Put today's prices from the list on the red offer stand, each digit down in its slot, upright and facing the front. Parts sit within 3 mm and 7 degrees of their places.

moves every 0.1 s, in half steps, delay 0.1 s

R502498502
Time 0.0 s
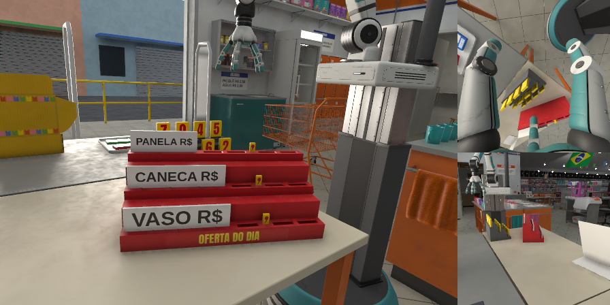C515 R517486536500600500534500406158t500410647i585472647m553573647r447573647l415472647e601367542

B501503501
B505510504
B511521508
B516532511
B519540514
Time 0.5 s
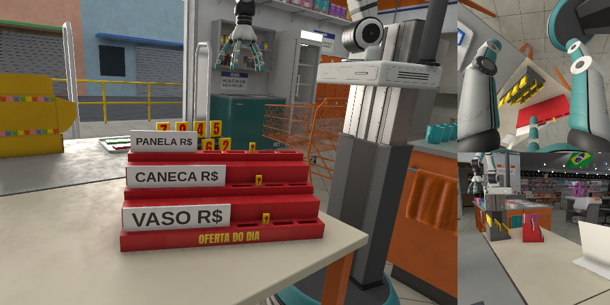C515 R516486528500600500535500406158t500410647i585472647m553573647r447573647l415472647e600367536

B522547517
B525553520
B527556521
B528558521
B528558521
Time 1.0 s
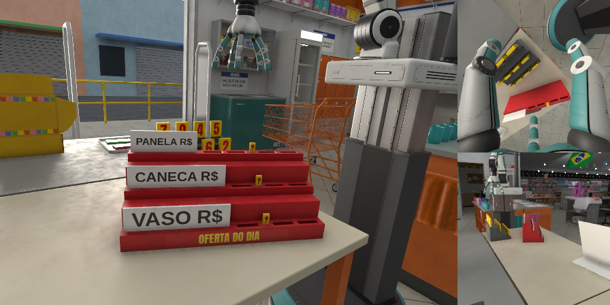C515 R515486492500600500541500409158t500410647i585472647m553573647r447573647l415472647e599367503

B526556520
R504498503 B524551519
B522545517
B519538514
B514529511
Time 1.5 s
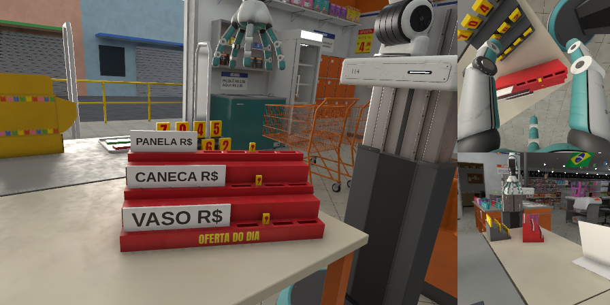C515 R518486449500600500548500412158t500410647i585472647m553573647r447573647l415472647e600367467

B509519508
B504509504
hold
hold
hold
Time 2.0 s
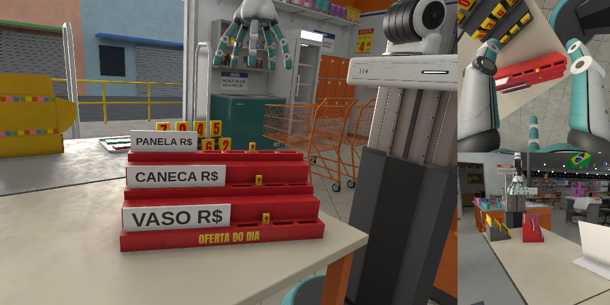C515 R519486436500600500550500414158t500410647i585472647m553573647r447573647l415472647e601367456

hold
hold
hold
hold
hold
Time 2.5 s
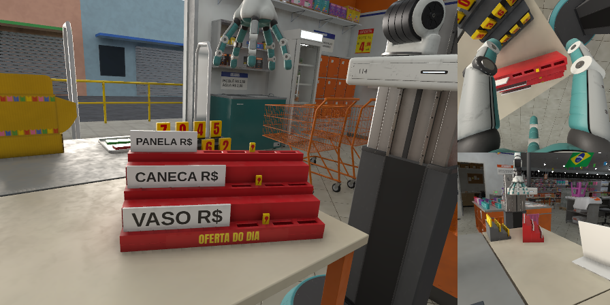C515 R519486436500600500550500414158t500410647i585472647m553573647r447573647l415472647e601367456

Ri501500500l499500500
Ri506498497l494498497
Ri514496493l486496493
Ri517494490l483494490
Ri519494487l481494487
Ri514496490l486495490
Ri510497492l490497492
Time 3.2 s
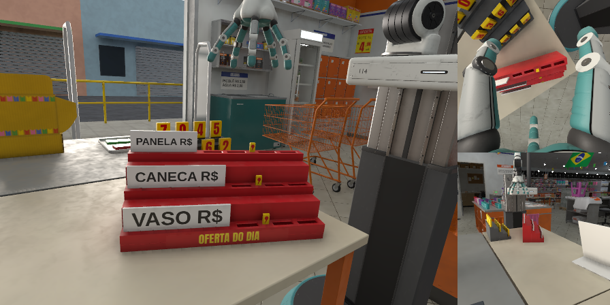C515 R519486436500600500550500414158t500410647i603467637m553573647r447573647l397467637e601367456

hold
hold
R501500492500506500500
R501500480498512498500
R501502460497522494500
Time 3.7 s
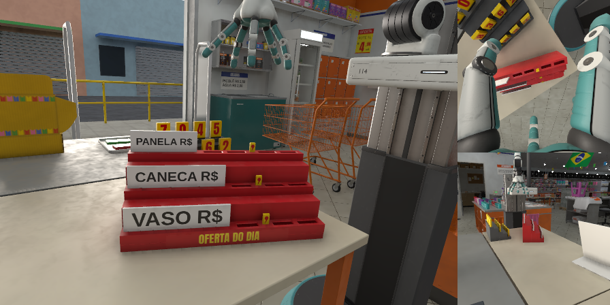C515 R519487435500600500549500413158t500410647i612464630m553573647r447573647l388464630e601367456

R500504441495534493500
R501508419491546491500
R499508401489556490500
R499510389487562490500
R500510381483566490500
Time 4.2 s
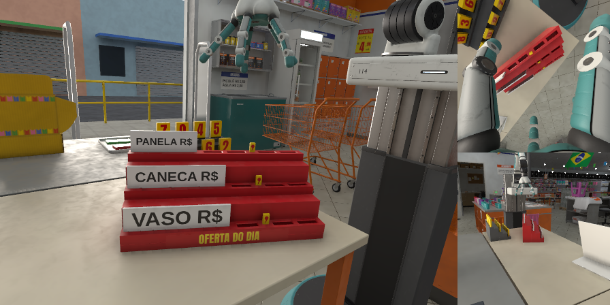C515 R519488416506600493514492401158t500410647i612464630m553573647r447573647l388464629e595370450

R502510379481566491500
R502510381480568495500
R502510381480568497500
R502510379480568499500
R500510379480568501500
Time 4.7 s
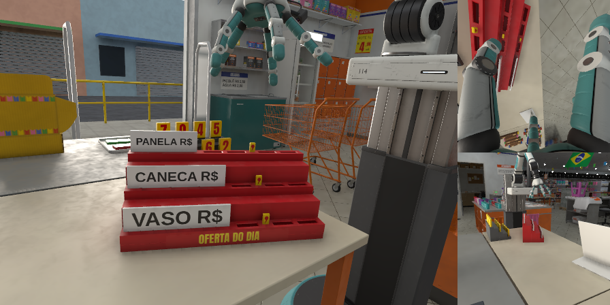C515 R519492381503597474451479415158t500410647i612464630m553573647r447573647l387464629e590374440

R502510383481566504500
R502508397483558506500
R502506413485548506500
R500504423489544507500
R501504434491540507500
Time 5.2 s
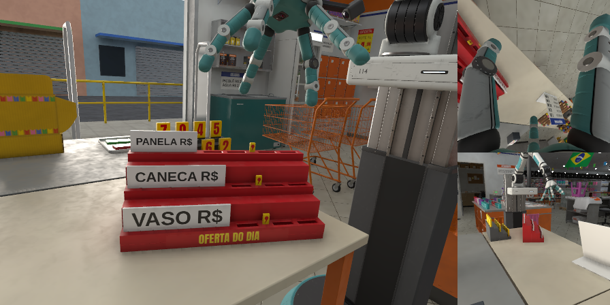C515 R518495350482592464415467459158t500410647i612464630m553573647r447573647l387464629e592378429

R502502438491536507500
R502504442491534507500
R502504442491532507500
R502504444493532507500
R502504444493534507500
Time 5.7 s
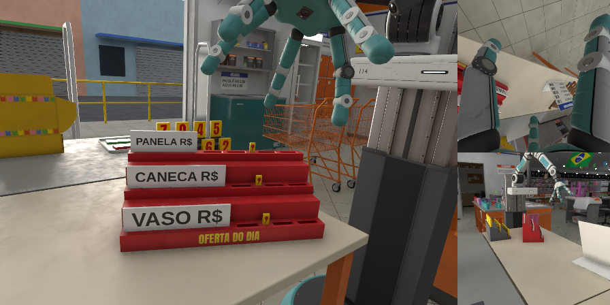C515 R518497332464587467409460493158t500410647i612464631m553573647r447573647l387464629e593384418

R502502444493534507500
R502502444493532507500
R501502434493536509500
R501506421494544511500
R501508415494548511500
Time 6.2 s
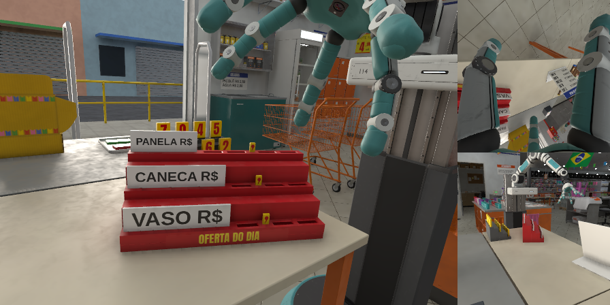C515 R517498315449583477414454524158t500410647i612464631m553573647r447573647l387464629e595394405

R502506426496542512500
R502502440497534510500
R500500452497528508500
R501500462497522508500
R502500468499518506500
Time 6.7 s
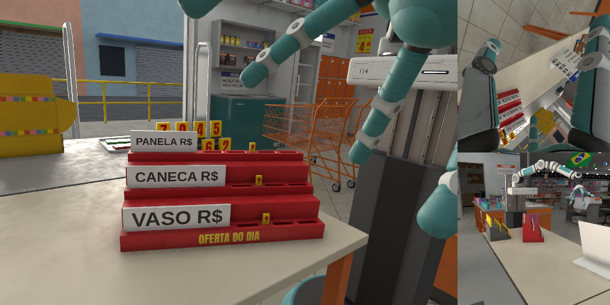C515 R517500295437577496434448554158t500410647i612464631m553573647r447573647l387464629e597420387

R501500478499512504500
R502500488499508504500
R501496496
hold
R501496504
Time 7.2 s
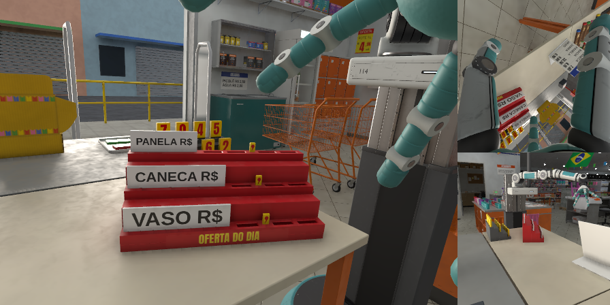C515 R517501289434575503442446561158t500410647i612464631m553573647r447573647l387464629e597443382

hold
hold
hold
hold
R500496514
R498496526498500498500
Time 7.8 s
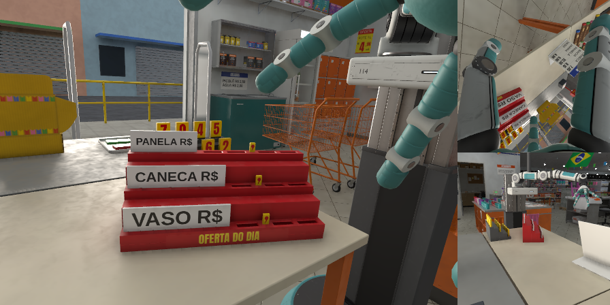C515 R517501289434575503442446561158t500410647i612464631m553573647r447573647l387464629e597445382

R496496542499500494500
R497498554499500492500
R493498566499498490500
R491500582502498488500
R489502595502498486500
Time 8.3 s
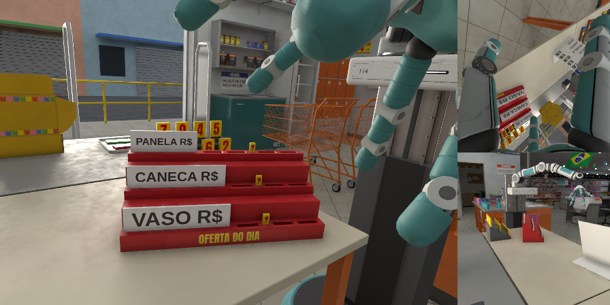C515 R516501300438578502439450561158t500410647i612464631m553573647r447573647l387464629e596421388

R487502609500498484500
R485502623500498482500
R485502629500498482500
R485504627500498482500
R485504625501496480500
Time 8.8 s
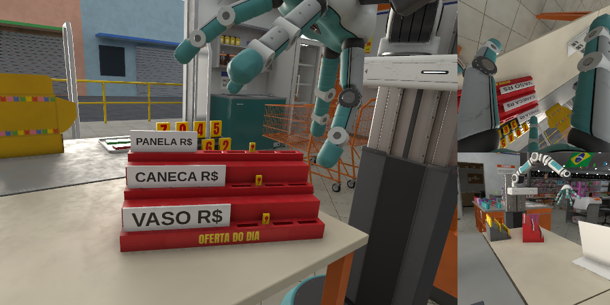C515 R512502330450586501430459559158t500410647i612464631m553573647r447573647l387464629e592397404

R485502625503496480500
R485502625502498482500
R485504625500498482500
R485504625500498482500
R485502627500498482500
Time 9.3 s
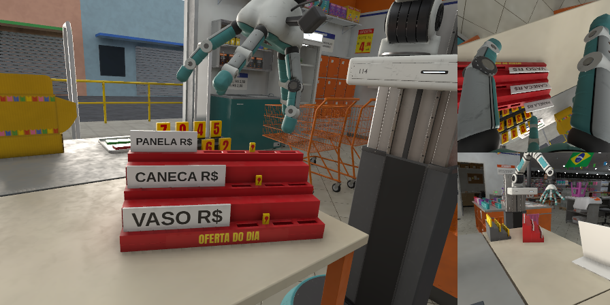C515 R508504364466594499422472556158t500410647i612464631m553573647r447573647l387464629e588384422

R483502625502496482500
R483504625502496482500
R483504625500496482500
R485504623500498482500
R486502617502498482500
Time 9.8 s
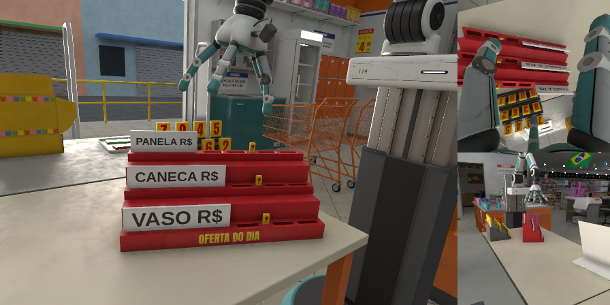C515 R504506398482598499417486554158t500410647i612464631m553573647r447573647l387464629e584379438

R488502607502496484500
R490502591502498486500
R492502576501498490500
R492502559501498492500
R494500544501500494500
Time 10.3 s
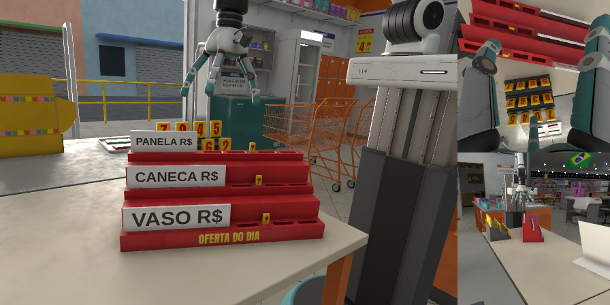C515 R501507426496600499414497551158t500410647i612464631m553573647r447573647l387464629e579379448

R498500528501500496500
R502500518
R501500510
R501498506
hold
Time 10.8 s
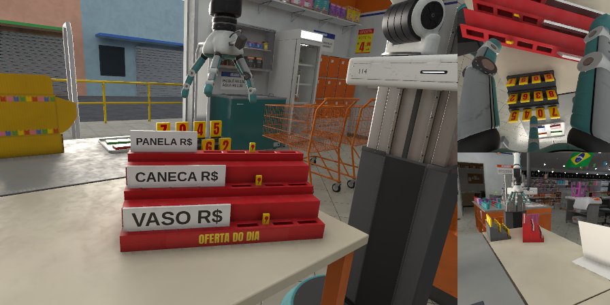C515 R500507433500600499414500551158t500410647i612464631m553573647r447573647l387464629e578380451

R502498502
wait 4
R504498503
R504496503500500498500
hold
hold
R502500502
